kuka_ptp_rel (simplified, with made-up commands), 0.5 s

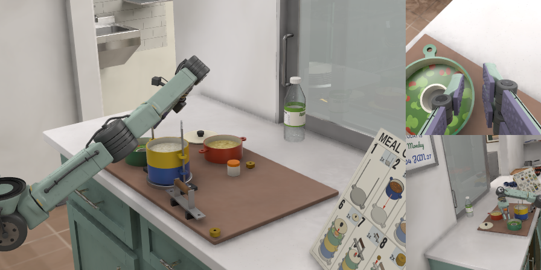R joints 1 121 -102 40 -17 110 -88, 692 323 1151, -52 41 -75, 62 79 0, 21. Torso joints 619. Base. Camera 339 -1530 1819, 26 90 -36, 96 -28 -3

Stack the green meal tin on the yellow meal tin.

PTP_REL {A1 3.86, A2 -3.28, A3 6.14, A4 6.89, A5 -5.26, A6 -4.06, A7 1.94}
SET_torso({t1 -1.8})
